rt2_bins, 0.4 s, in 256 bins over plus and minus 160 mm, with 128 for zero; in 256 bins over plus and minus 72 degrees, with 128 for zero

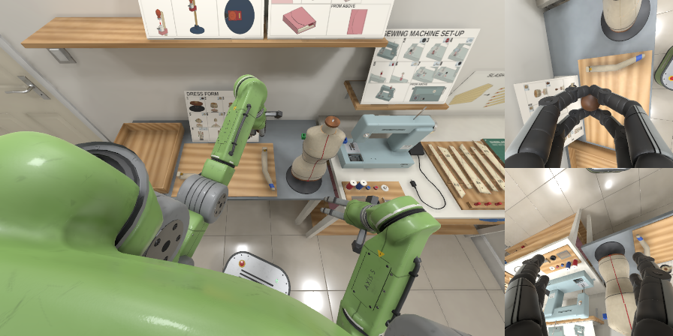R 371 -181 1101, 38 0 -93, 0 100 0, 126, tips 18 -74 147, 18 74 147, -18 74 147, -18 -74 147. L 589 210 1110, 39 2 -92, -88 -27 -38, 0, tips 20 7 145, 18 -6 145, -18 -4 146, -18 8 147. Base. Camera 95 27 1654, 48 21 -85, 40 -92 0

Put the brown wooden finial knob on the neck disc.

0 128 128 128 128 128 128 0 128 128 128 128 128 128 128 128 128 128 128 128 145 69 170 111 132 157 255 128 128 128 128 128 128 128 128 128 128 128 128 128 128 128
